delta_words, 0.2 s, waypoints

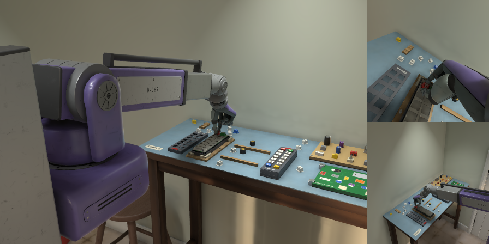R 113 515 1329, -16 99 1, 56 9 83, 0, tips 15 38 121, 16 65 122, 7 32 70, -8 29 64, -17 31 56. Base. Camera 559, -1 34 94, 100 3 0

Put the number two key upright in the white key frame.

R right 0 open 1t500495500i500504500m500500501r500500501l500499502 B500500500
